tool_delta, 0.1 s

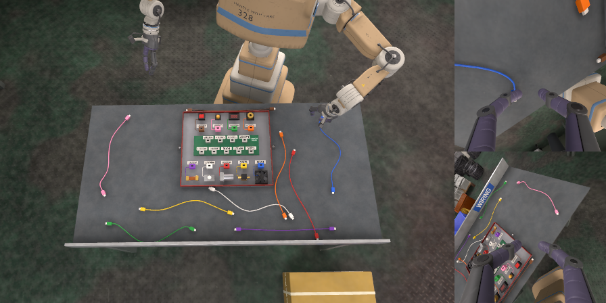R -319 1149 765, -18 81 -56, -53 41 75, 27, tips 0 -23 146, 0 21 147. L 405 1388 669, -16 96 24, -86 -26 44, 26, tips 0 22 146, 0 -21 146. Base. Camera 1437, 0 94 34, 100 0 0

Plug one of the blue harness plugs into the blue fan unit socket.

R500500500500500500501i500500500 L492492493514487504501t500500500i500499500 B500500500
